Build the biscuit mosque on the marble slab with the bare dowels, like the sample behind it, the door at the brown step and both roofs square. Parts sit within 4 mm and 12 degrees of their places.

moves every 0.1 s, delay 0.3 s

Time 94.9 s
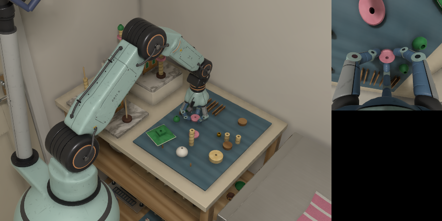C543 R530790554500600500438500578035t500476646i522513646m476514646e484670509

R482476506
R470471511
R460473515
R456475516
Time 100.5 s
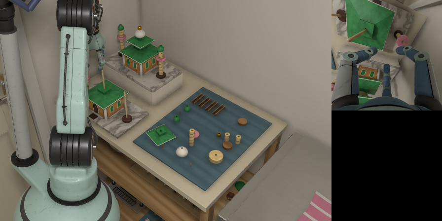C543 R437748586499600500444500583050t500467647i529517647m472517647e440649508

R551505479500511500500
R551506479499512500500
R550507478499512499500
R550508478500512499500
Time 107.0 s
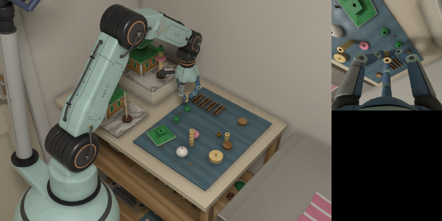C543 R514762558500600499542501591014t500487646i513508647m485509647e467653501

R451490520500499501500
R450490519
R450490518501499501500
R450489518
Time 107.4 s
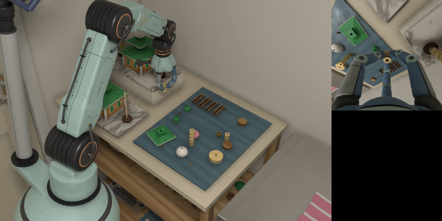C543 R493757567501600499541501591014t500487646i513508647m485509647e458650502

R450489517500499501500
R450489516
R450489516500499501500
R449489515
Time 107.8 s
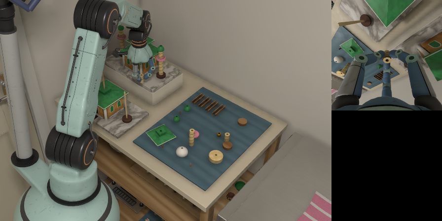C543 R471753576500600500540500592014t500487646i513507647m485509647e450648504

R448490514500499500500
R448490514
R448490513500499501500
R450491512
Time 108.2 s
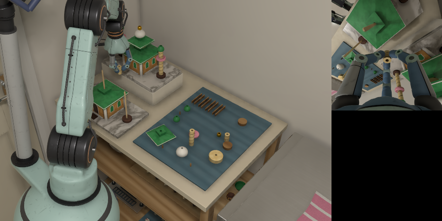C543 R449748582500600499539501592014t500487646i513507647m485509647e442648506

R454493510
R463498508
R473503505
R486503503
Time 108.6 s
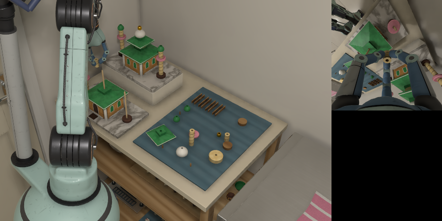C543 R427744588500600499538501593014t500487646i513507647m485509646e434650510

hold
hold
R501499500501499500500
hold
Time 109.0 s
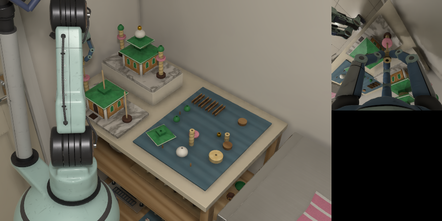C543 R417744590500600499538501593014t500487646i513507647m485509646e431651512

hold
R500506499
R500511499
R500512500
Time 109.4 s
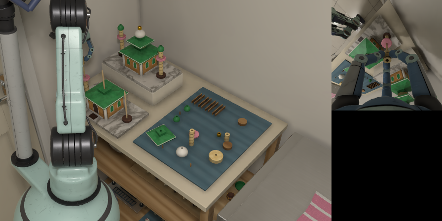C543 R417744590500600500537500593014t500487646i513507647m485509646e432651511

R500512500
R500516500
R500521500
R500523500
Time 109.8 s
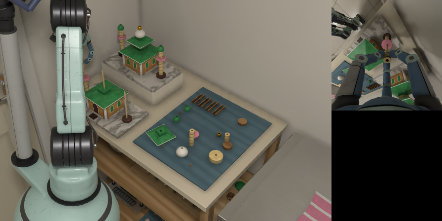C543 R417748590500600500537500593014t500487646i513508647m485509646e431652513

R500522500
R500515500
R500509500
R500503500
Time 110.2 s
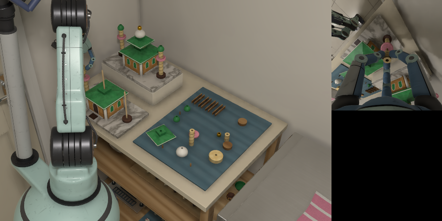C543 R417757590500600500537500593014t500487646i513508647m485509646e431654516

hold
hold
hold
Rt500501500i499499499m501499499
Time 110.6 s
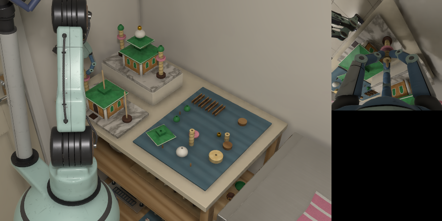C543 R417761590500600500537500593014t500487646i513508647m485509646e431655517

Rt500499500i499500500m501500500
Rt500498500i502501500m498501500
R501498500t500496500i504502500m496502500
R507490501t500489500i510506500m491505500
R516483503t500484500i513507500m488507500
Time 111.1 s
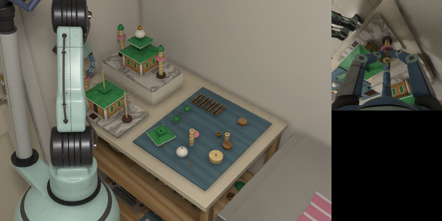C543 R417761590500600500537500593016t500486647i513508647m485509647e431655517

R532488504m492505500
R546497504t500493500
R552504502
R552507499
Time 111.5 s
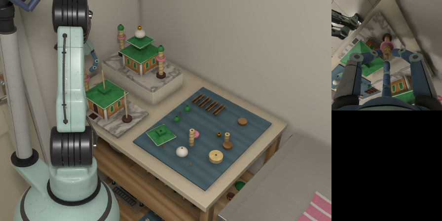C543 R422756591500600500537500593039t500473647i523513647m475514647e434654515

R552508494
R552509491
R551509488
R549509486
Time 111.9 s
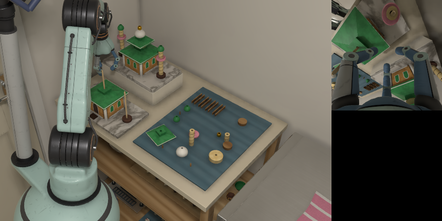C543 R445758591499600500537500593046t500469647i527515647m473516647e443654515

R549509482
R548510480
R547510477
R545510475
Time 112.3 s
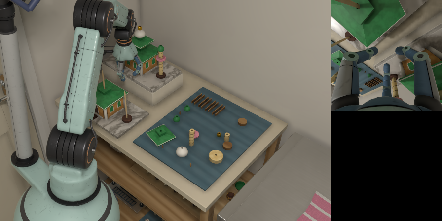C543 R466762585499600500537500593046t500469647i527515647m473516647e452654512

R543510473
R542512471
R541513469
R538514468
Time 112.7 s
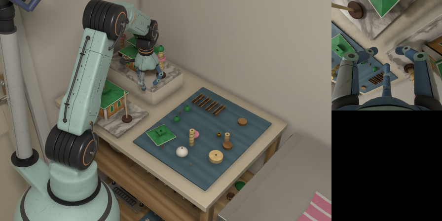C543 R487766574499600500537500593046t500469647i527515647m473516647e460654509

R534516468
R528519471
R519521479
R510520487
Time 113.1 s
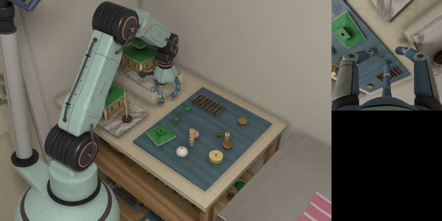C543 R504772561499600500537500593046t500469647i527515647m473516647e467655505

R504512494
hold
R500500500
hold
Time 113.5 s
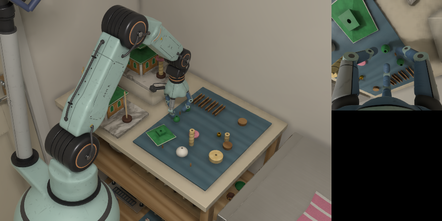C543 R511780552499600500537500593046t500469647i527515647m473516647e472658505

R500502500t500506500i495498500m504497500
R500511500
R500521500t500506500i495497500m504497500
R500522501t500506500i495497500m504498500
R500518500t500506500i495497500m504498500
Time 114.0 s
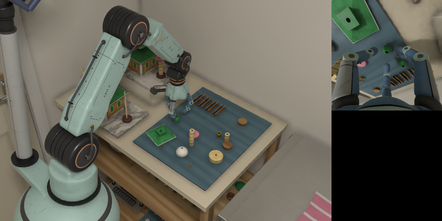C543 R511782552500600500537500593042t500471647i525515647m475514647e473659506

R500510500t500506500i495497500m504498500
Rt500506500i495497500m504498500
Rt500505500i495497500m504498500
Rt500501500i498499500m501500500
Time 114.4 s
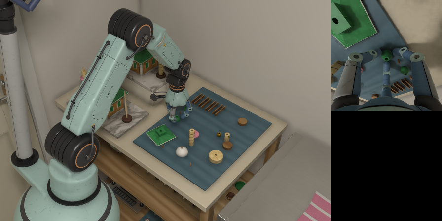C543 R511790552500600500537500593029t500479647i520511647m479512647e475662509

Rt500504498i495497498m505497498
Ri495497497
hold
Rm504497498
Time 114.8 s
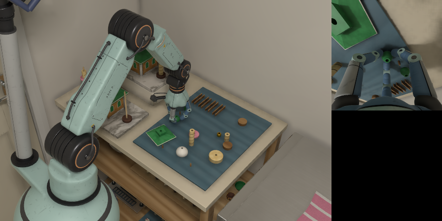C543 R511790552500600500537500593024t500481647i518510647m481511647e475662509

hold
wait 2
R494486504
R487471510
R477465517
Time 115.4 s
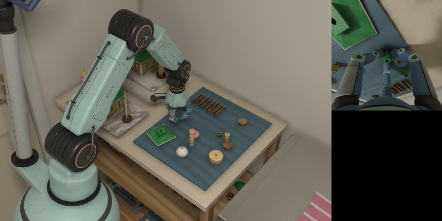C543 R511790552500600500537500593023t500482647i517510647m482511647e475662509

R469469523
R463474527
R461477528
R460479527
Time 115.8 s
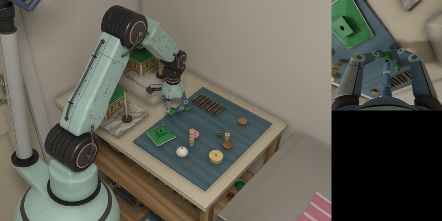C543 R504778558500600500537500593023t500482647i517510646m481511647e467656506

R459480526
R457481525
R456482524
R456483523
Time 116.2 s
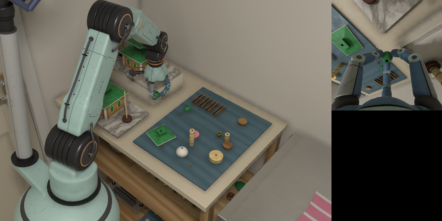C543 R487769570500600500537500593023t500482647i517510646m481511647e458653508

R455482522
R454483520
R453483518
R453483517i496499498
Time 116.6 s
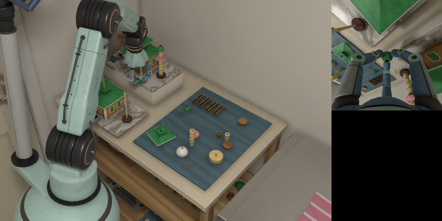C543 R468761580500600500537500593023t500482647i517510646m481511647e450652510

R452484515
R451485511
R451485508
R452487505
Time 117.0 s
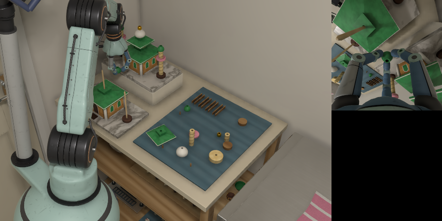C543 R447753588500600500537500593023t500482647i517510646m481511647e442652512

R456491501
R466497497
R476503495
R488504497
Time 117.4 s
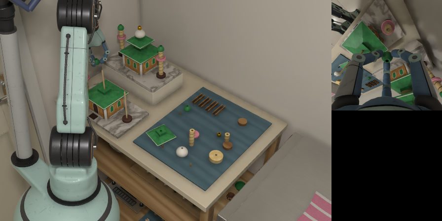C543 R426747592501600500537500593023t500482647i517511646m481511647e434652512

hold
Ri496497499
hold
R500501500
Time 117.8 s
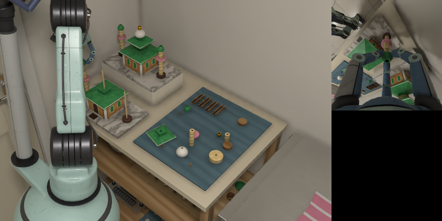C543 R417748591500600500537500593023t500482647i517511646m481511647e431652512

R500506500
R501510500499500500500
R501511500
R500511500
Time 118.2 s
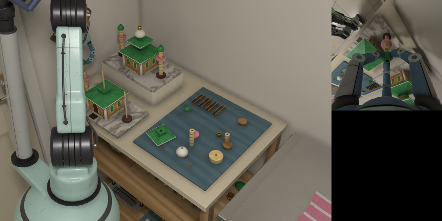C543 R418748591500600500537500593023t500482647i517510647m481511647e432652513

R500511499
R500510499
R500508500
R500505501
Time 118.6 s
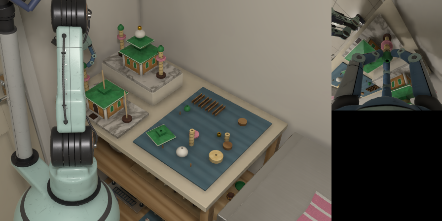C543 R418753591500600499537501593023t500482647i517510647m481511647e431653515

R500503500
hold
hold
hold
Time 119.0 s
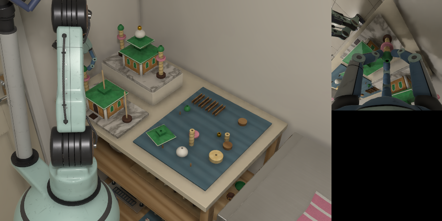C543 R418756591500600499537501593023t500482647i517510647m481511647e431654516

Rt500502499i498499499m503499499
R500500500t500501500i499500500m501500500
Rt500498500i502501500m498501500
R501498500t500495500i504502500m496502500
R507488501t500491500i507503500m493503500
R517478502i505503500m495503500
R532478500500499500500t500496500i503501500m499501500
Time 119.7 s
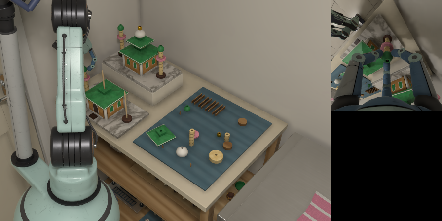C543 R418756590500600499537501593027t500480647i519511647m480512647e431654515

R545486496500497500500
R551493492500495500500
R552498488500493500500
R551500484500492499500
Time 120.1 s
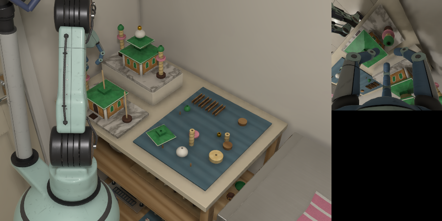C543 R431747590500600499535501594038t500473647i524513647m476514647e437651511

R549503480500493499500
R548504477500492500500
R547505475500492500500
R545506474499492499500
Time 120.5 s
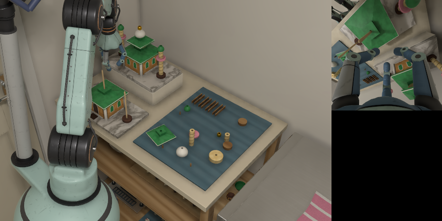C543 R453747583500600500525500597038t500473647i524513647m477514647e444648505

R544507472499492499500
R543508471500492499500
R542509469500491499500
R540509467500491500500
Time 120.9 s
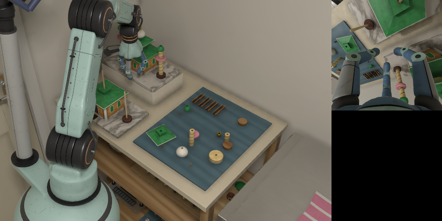C543 R473750571499600499512501599038t500473647i524513647m477514647e451646499

R539509467500492500500
R539509466499492499500
R538510465499492499500
R537511464500492499500
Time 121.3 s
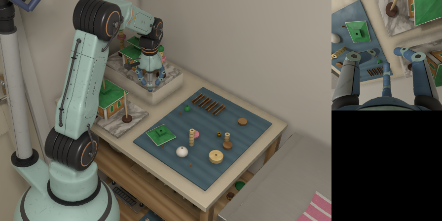C543 R490754557499600500499500600038t500473647i524513647m477514647e456645494

R536511463500492499500
R535512462499493500500
R534513462499493500500
R531513464500494499500
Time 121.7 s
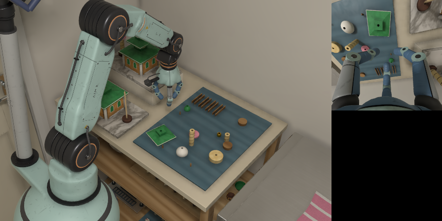C543 R506759541499600500487500599038t500473647i524513647m477514647e461644489

R528513466500495499500
R521513472
R514511480
R507506490
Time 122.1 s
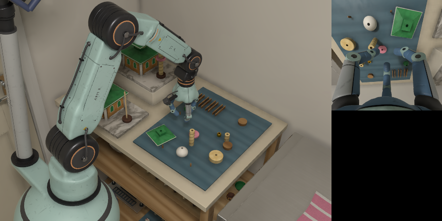C543 R520764525499600500478499598038t500473647i524513647m477514647e467646486

R502502497
hold
hold
R500513501500499500500t500506500i495498500m504497500
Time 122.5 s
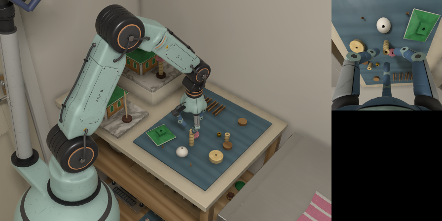C543 R524767519499600500477500597038t500473647i524513647m477514647e470647485

R500526501
R501526500t500506500i495497500m504497500
R501520500t500506500i495497500m505497500
R500511500t500506500i495497500m505498500
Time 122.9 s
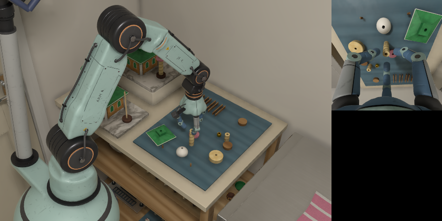C543 R523773519499600500477500597031t500477647i521512647m479512647e473649487

Rt500506500i495497500m505498500
Rt500506500i495497500m505497500
Rt500506500i495497500m505497500
Rt500502499i497498499m502498499
